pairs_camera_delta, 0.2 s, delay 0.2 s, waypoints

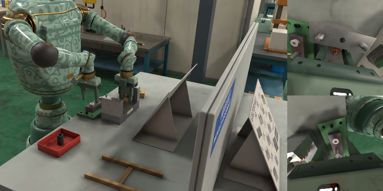R -262 16 1409, 0 86 52, -91 -20 35, 62. L -93 11 1468, -6 91 41, 91 21 -35, 46. Base. Camera 687, 5 -91 -41

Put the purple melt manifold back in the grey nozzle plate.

R: position x=+0 y=+9 z=+3 | L: position x=+1 y=-21 z=-9 rotation rx=-0.2 ry=+0.4 rz=+0.0 | base forward=+0 left=+0 turn_left=+0.0
